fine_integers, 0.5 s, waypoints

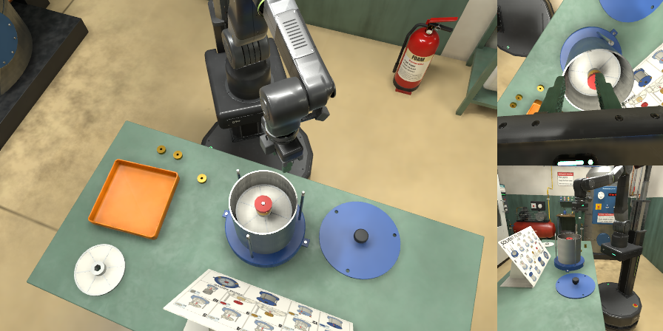R 490 3 330, 0 1 -100, 98 21 0, 41. Base. Camera 917 -111 1170, -45 4 -89, 20 98 -6
49004,327,33004,-19704,-24435,-117,4113,0,0,0

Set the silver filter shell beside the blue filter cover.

45491,-4627,25982,-23195,-21237,36,3213,13,-11,0
